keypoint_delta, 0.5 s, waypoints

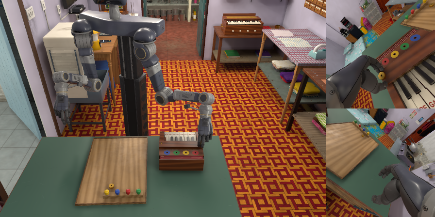R -546 892 1207, 0 100 0, 12 0 -99, 64, tips 15 7 125, 24 86 125, 6 86 125, -10 40 66, -22 39 59. L 201 952 1073, -2 100 0, 10 0 100, 34, tips 15 -22 125, 24 -71 126, 7 -72 125, -10 -41 66, -21 -39 60. Base. Camera 1890, 0 56 83, 100 0 0

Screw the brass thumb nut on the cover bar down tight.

R500500500499500505500500496t500500500i500500500m500500500r500500500l500500500 L498498498455500489548501513t500500500i500500500m500500500r500500500l500500500 B500500500
